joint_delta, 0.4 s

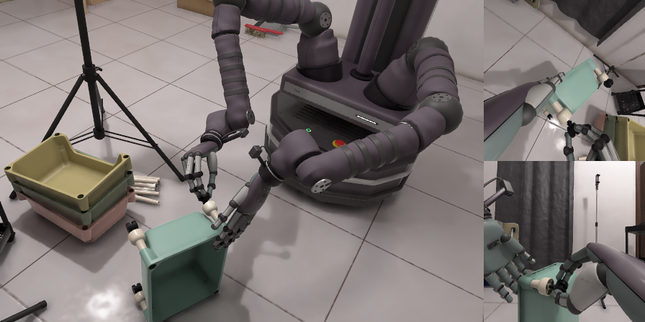R joints 22 62 23 103 -24 -54 5, 756 -102 319, 59 57 -57, 78 -23 58, 16, tips 14 26 139, 23 56 140, 7 57 140, -9 37 57, -23 36 52. L joints 22 80 55 60 112 -39 -87, 766 -65 340, 7 -87 -48, -63 -41 66, 31, tips 61 -118 83, 27 -160 109, 4 -169 118, -18 -162 110, -41 -136 96. Torso joints 5. Camera 1334 326 1024, -67 -38 -63, -57 82 11

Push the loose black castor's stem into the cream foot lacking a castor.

R479499498495533508476485t504527491i498488495m499486493r500500500l500500500 L496507504499505500497497t500500500i500506506m500500499r499504504l500501500
